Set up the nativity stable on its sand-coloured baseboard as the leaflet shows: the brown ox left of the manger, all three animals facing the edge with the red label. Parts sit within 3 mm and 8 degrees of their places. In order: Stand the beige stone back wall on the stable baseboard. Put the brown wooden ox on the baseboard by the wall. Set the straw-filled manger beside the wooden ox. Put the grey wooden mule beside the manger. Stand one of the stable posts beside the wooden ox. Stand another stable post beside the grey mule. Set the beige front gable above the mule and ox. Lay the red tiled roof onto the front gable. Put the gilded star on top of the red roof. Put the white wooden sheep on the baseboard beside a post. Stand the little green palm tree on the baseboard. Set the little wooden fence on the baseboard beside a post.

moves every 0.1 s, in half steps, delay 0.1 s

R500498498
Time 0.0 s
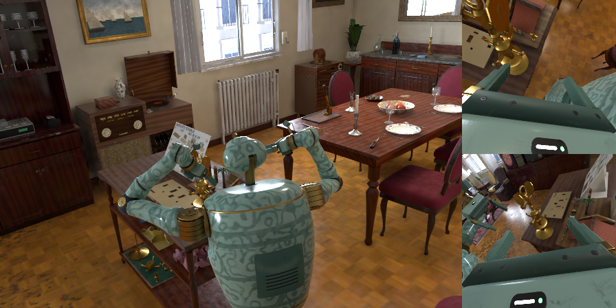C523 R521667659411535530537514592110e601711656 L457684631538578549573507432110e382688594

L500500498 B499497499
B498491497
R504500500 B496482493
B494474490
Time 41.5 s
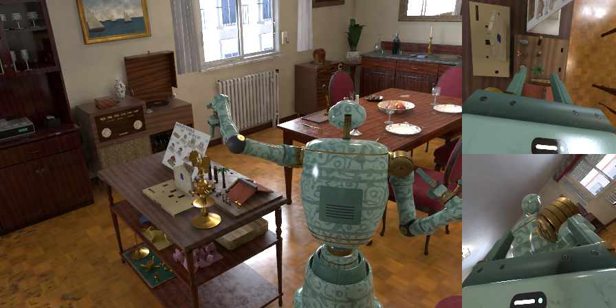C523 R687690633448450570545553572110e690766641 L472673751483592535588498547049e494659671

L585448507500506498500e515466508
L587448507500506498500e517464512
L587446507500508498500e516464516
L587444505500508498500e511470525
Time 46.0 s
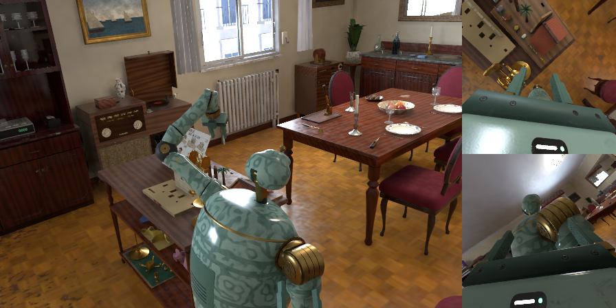C523 R527690464508450586582553523110e539767470 L473652675514593535594498467049e421645622

B433512461
B435512462
B438511463
B440510465
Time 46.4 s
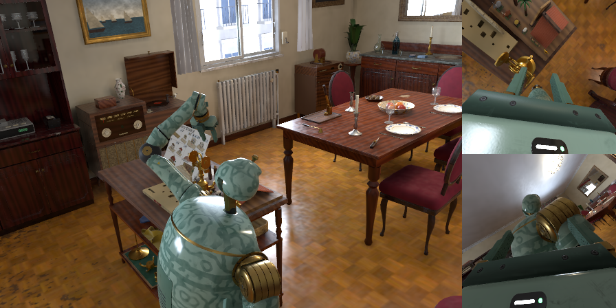C523 R487690448519450585584553512110e495767451 L461652665518593533589498455049e401645619

B442510467
B445510468
B448509470
B452508472
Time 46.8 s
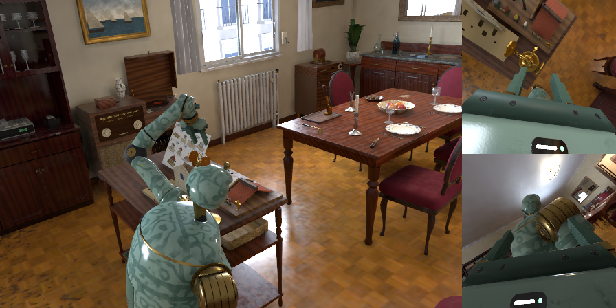C523 R459690441527450583585553504110e471767444 L453652659521593531585498447049e390645618

B455507474
B458507475
B462506478
B466505480
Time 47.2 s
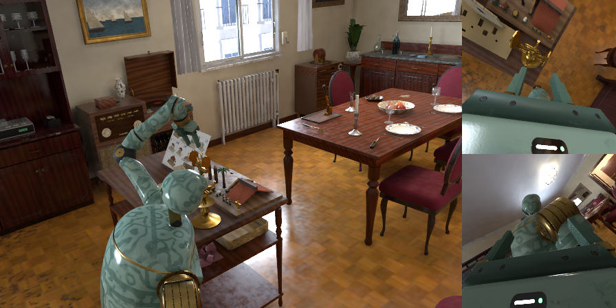C523 R434690436533450580585553498110e446767438 L445652654524593530580498441049e379645619

B470505482
B474504485
B478503488
B483503490
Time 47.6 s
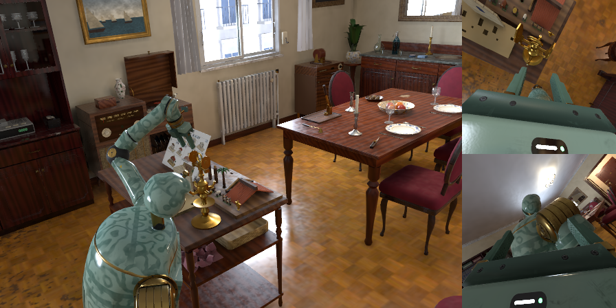C523 R418690434537450578585553493110e428767435 L439653651525593528577498437049e371645619

B487502492
B491501495
hold
hold
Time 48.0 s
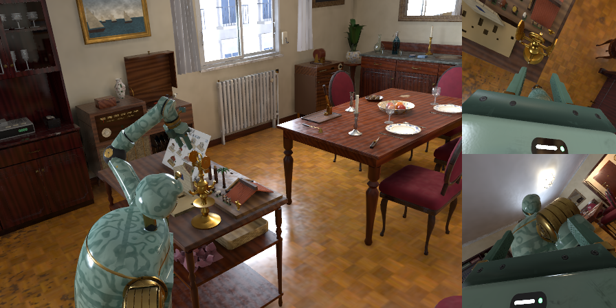C523 R411690433539450578584553492110e420767434 L437652650526593528576498435049e368645620

hold
hold
hold
hold
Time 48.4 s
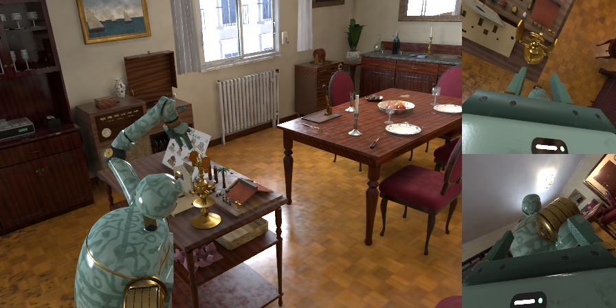C523 R411690433539450578584553492110e420767434 L437652650526593528576498435049e368645620

hold
B500502500
B499506501
B497512501
B496519501
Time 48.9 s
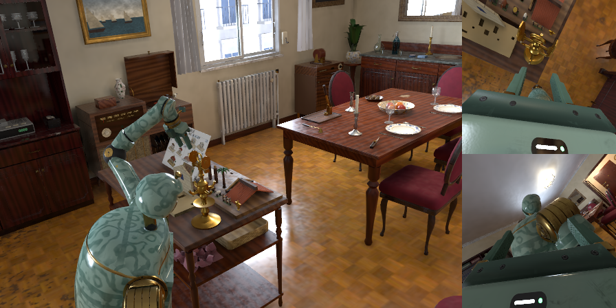C523 R411690435539450578584553492110e420767435 L437652652526593528576499435049e367645621

B495525502
B494530503
B493535503
B492540504
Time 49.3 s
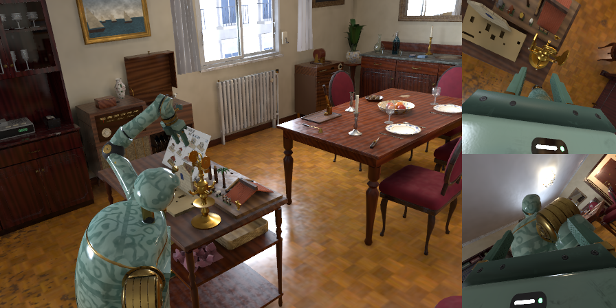C523 R407690449538450578585553493110e415767450 L431652665525593528577499436049e361645635

B492543504
B491546504
B490548504
B490550504
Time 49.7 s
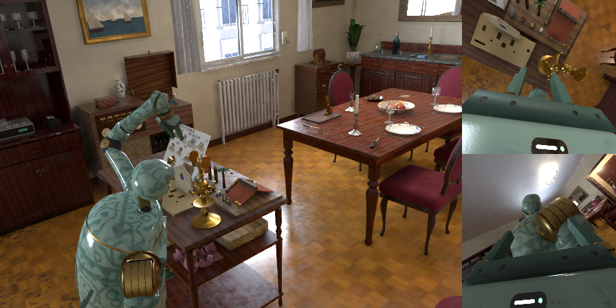C523 R402690466537450578585553493110e411767464 L423652683525593528577498437049e355645648

B490550505
B490549505
B491548504
B491546504
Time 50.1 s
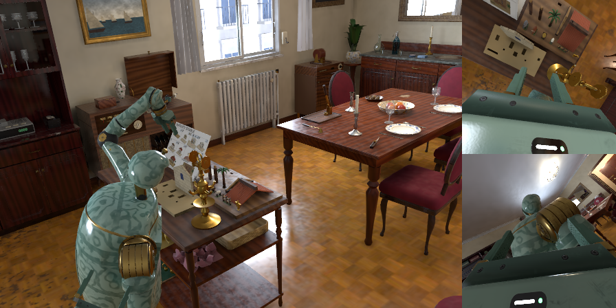C523 R394690489536450579585553495110e402767490 L412652707525593529578498438049e344645674

B491543504
B492539503
B493535503
B494530503
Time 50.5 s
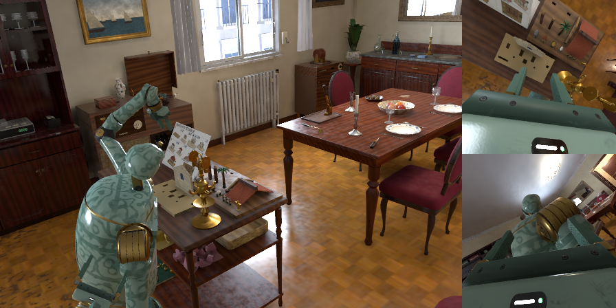C523 R389690505535450579585553495110e398767504 L405653722525593529579498439049e338645687

B496525502
B497519502
B497512501
B498506500
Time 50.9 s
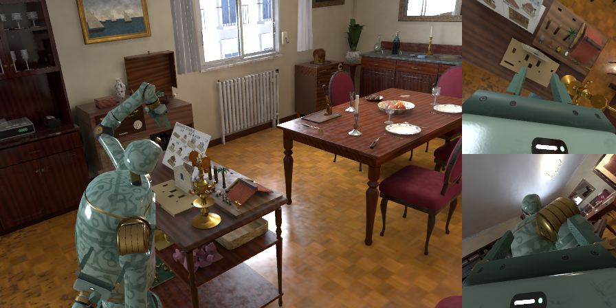C523 R386690514535450580585553496110e394767515 L400653732524593529579498439049e333645697

hold
hold
hold
hold
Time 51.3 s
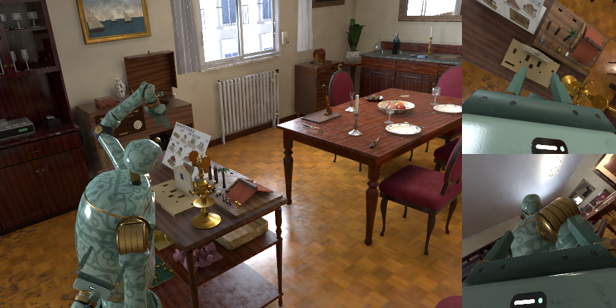C523 R385690515535450580585553496110e394767516 L400652732524593529579498439049e332645699

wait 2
R500502500 L500502500
R502510500e492512505 L502512500e500498484
R502524500e487526507 L504526502e503504468
R504540500500500502500e489538507 L504540500500500502500e504516465
R504550502e497542510 L504550500e503528470
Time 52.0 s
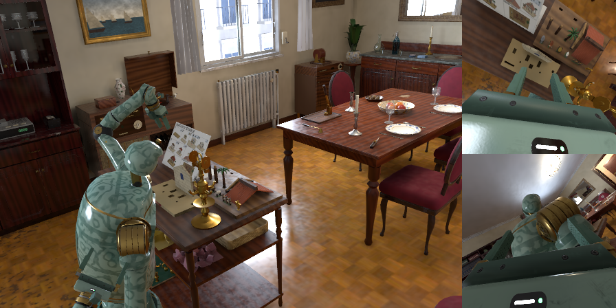C523 R385693515535450580585553496110e392769517 L401656733524593529579499439049e332646695

R500548500e499540508 L500548500e504536477
R498542500e498538504 L498542500e505542487
R500538500e496538502 L498538500e508544495
R500540500e498538502 L500538500e508550499
